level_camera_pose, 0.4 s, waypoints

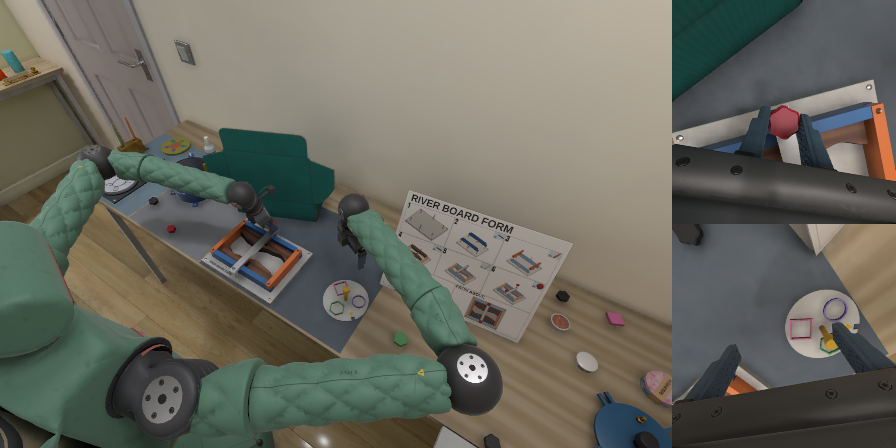R 45 886 655, 0 100 0, 48 0 -88, 105. L -244 945 832, 33 92 19, 50 0 -86, 31. Base. Camera 1039, -1 75 66, 100 1 0
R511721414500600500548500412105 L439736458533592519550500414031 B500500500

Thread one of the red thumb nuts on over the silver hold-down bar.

L440737458537592509523500403000
